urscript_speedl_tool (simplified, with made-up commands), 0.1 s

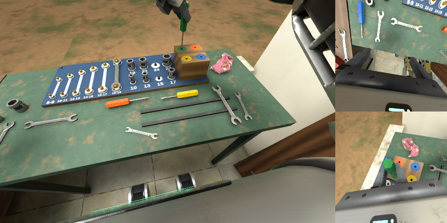R 57 168 529, 53 71 47, 66 0 -75, 26. L -457 172 125, 0 100 0, 98 0 21, 110. Base. Head -12 55. Camera 388, 0 82 57, 100 0 0

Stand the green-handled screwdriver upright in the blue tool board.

right: speedl(in_tool([0.000, 0.000, 0.000, 0.00, 0.00, 0.00]), a=5)
right: rq_move(252)
left: speedl(in_tool([0.000, 0.000, 0.000, 0.00, 0.00, 0.00]), a=5)
left: rq_move(0)
set_base([0.000, 0.000, 0.00])
set_head([0.00, 0.00])
